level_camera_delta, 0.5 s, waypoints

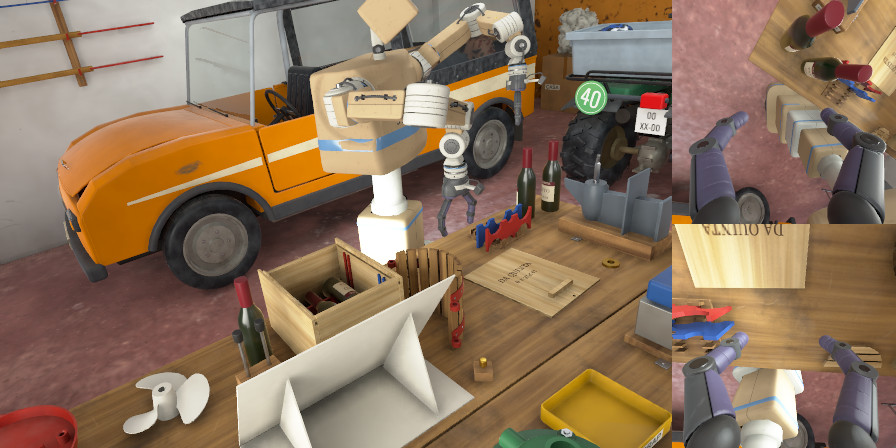R 256 595 1182, 0 100 0, -82 0 -57, 84, tips 0 -51 146, 0 50 147. L 562 439 1600, -4 98 -21, -35 -21 -91, 86, tips 0 52 146, 0 -51 147. Base. Camera 730, -6 42 91, 99 14 0

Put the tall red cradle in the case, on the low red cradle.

R498500498500500500501t500499500i500500500 L498499498499500500499t500500500i500499500 B516528500
